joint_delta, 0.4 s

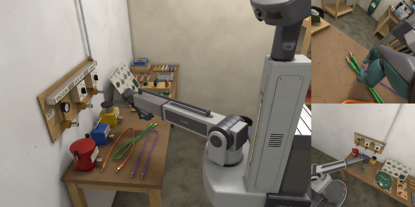R joints 37 87 220 -23 -111 143, 514 -447 73, 7 -8 -99, -100 2 -8, 4, tips 17 32 104, 18 64 104, 6 36 87, -9 31 78, -19 32 70. Torso joints 699. Base. Camera 203 859 925, 16 -86 -48, -99 -15 -6

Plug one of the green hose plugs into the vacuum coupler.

R540459528562493634501t500500500i499500500m500500500r500500499l501501500 B500500500
